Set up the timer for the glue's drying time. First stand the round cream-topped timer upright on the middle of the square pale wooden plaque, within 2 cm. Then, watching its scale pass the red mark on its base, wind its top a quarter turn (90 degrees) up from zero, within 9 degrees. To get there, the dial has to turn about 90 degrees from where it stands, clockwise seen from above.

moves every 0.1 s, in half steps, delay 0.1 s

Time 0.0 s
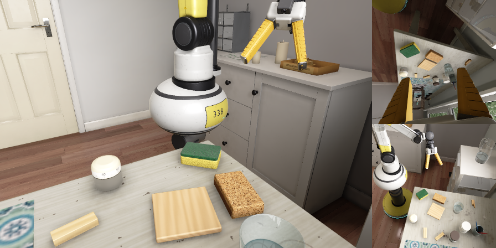C525 R547532400465576445586502449111e500426494

hold
R500500500494514491500
R500500500483534475500
R500500500474558458500
R500500500465576446500
R500500500462586438500
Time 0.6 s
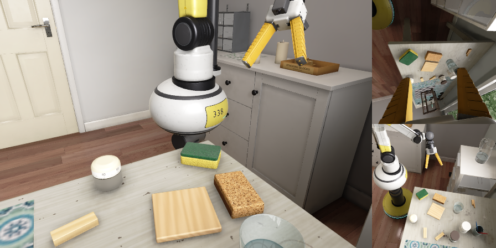C525 R547532401466576445565478428111e500426494

R502500500459590437500
R500500500462586440500
R500500500465580444500
R485500497473564456500
R464500495484548468500
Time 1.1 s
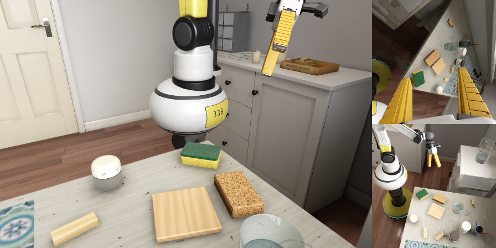C525 R546532400465577446477437426111e500426494

R437502488493538475500
R413504484495534476500
R399504483496534478500
R391506484496534478500
R389508485496534478500
